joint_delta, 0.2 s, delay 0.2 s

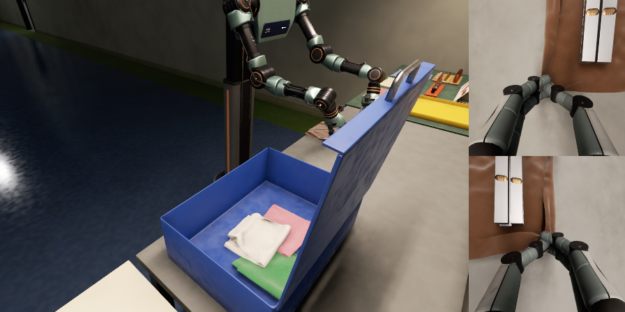R joints 23 -2 67 27 -74 -5, 607 -118 864, 27 46 -85, 96 -4 29, 0, tips 0 -4 145, 12 -2 145, -12 3 147. L joints 36 -5 50 17 -76 -5, 635 112 862, 16 -35 -92, -98 4 -18, 0, tips 0 3 145, 12 -2 146, -12 -1 146. Torso joints 824. Base. Camera 983 -1253 1458, -57 63 -54, 74 67 0

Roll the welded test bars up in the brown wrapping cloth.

R501499502499498501500t500517490i500490494m500484493 L496499513499491503500t500502501i500498500m500497500 B500500500
